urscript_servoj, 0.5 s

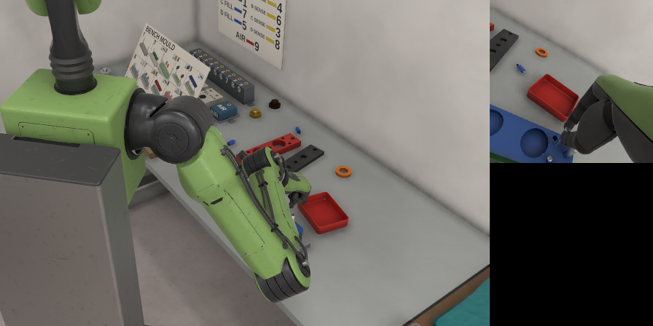R joints -15 36 126 -87 69, 387 -351 132, 8 2 -100, 63 -77 4, 0, tips 15 36 124, 17 53 125, 6 46 63, -11 44 55. Torso joints 805. Base. Camera -709 -407 1085, 79 13 -60, 17 -98 2
servoj([-0.2680, 0.6206, 2.2042, -1.5178, 1.2061])
rq_move(255)
set_thumb([0.015, 0.036, 0.124])
set_index([0.017, 0.053, 0.125])
set_middle([0.006, 0.046, 0.063])
set_ring([-0.011, 0.044, 0.055])
set_torso([0.805])
set_base([0.000, 0.000, 0.0000])

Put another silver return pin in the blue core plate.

servoj([-0.2549, 0.6183, 2.1796, -1.5255, 1.2667])
rq_move(254)
set_thumb([0.017, 0.047, 0.120])
set_index([0.019, 0.043, 0.121])
set_middle([0.006, 0.046, 0.062])
set_base([0.000, 0.000, -0.0002])
